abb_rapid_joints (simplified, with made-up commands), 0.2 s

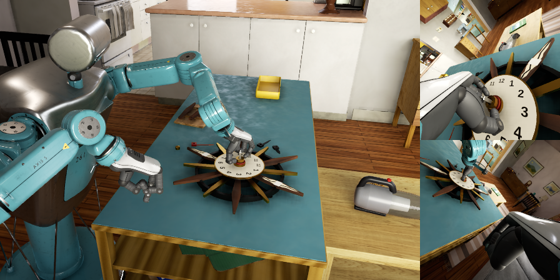R joints 102 76 -49 134 88 -82 32, 499 -264 162, 0 0 -100, 91 42 0, 0, tips 21 44 80, 17 48 125, 6 43 74. L joints 127 15 -106 86 72 -97 121, 665 123 54, 0 0 -100, -61 -79 0, 21, tips 17 -21 106, 17 -71 108, 6 -43 67. Torso joints 50. Base. Camera 771 -873 655, -18 87 -47, 98 21 1
T_ROB_R: MoveAbsJ [102.2,76.1,-49.3,133.6,88.3,-81.7,32.5], v10, fine, tool0;
T_ROB_R: g_MoveTo 0.0;
T_ROB_R: Set_thumb [21.2,44.1,80.4];
T_ROB_R: Set_index [17.2,47.9,124.5];
T_ROB_R: Set_middle [6.2,43.1,73.8];
T_ROB_L: MoveAbsJ [126.9,15.0,-106.5,85.7,71.7,-97.4,121.1], v10, fine, tool0;
T_ROB_L: g_MoveTo 21.4;
T_ROB_L: Set_thumb [16.9,-20.7,106.3];
T_ROB_L: Set_index [16.7,-70.8,108.0];
T_ROB_L: Set_middle [6.3,-43.4,66.8];
Set_torso [50.0];
Set_base [0.0,0.0,0.0];

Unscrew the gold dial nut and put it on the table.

T_ROB_R: MoveAbsJ [102.2,76.1,-49.3,133.6,88.2,-81.7,32.5], v10, fine, tool0;
T_ROB_R: Set_thumb [21.8,44.7,81.0];
T_ROB_R: Set_index [16.7,48.0,124.7];
T_ROB_R: Set_middle [6.1,43.7,74.4];
T_ROB_L: MoveAbsJ [128.0,24.9,-106.7,98.0,63.7,-82.2,99.5], v300, fine, tool0;
T_ROB_L: g_MoveTo 20.2;
T_ROB_L: Set_thumb [16.9,-21.7,106.2];
T_ROB_L: Set_index [16.5,-71.6,107.9];
T_ROB_L: Set_middle [6.3,-43.4,73.6];
Set_base [-0.1,0.0,0.0];
